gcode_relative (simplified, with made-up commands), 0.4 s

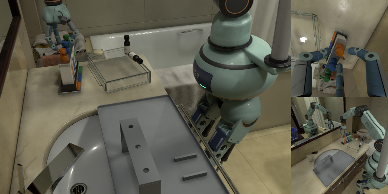R 574 -172 982, 0 1 -100, 95 -32 0, 50, tips 0 -33 146, 28 16 146, -28 17 146. Base. Camera 604 863 1413, -27 -78 -57, -94 33 -1

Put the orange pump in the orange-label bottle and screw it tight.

G91 G1 X0.0 Y0.0 Z0.0 A0.0 B-0.1 C45.5 S50.0
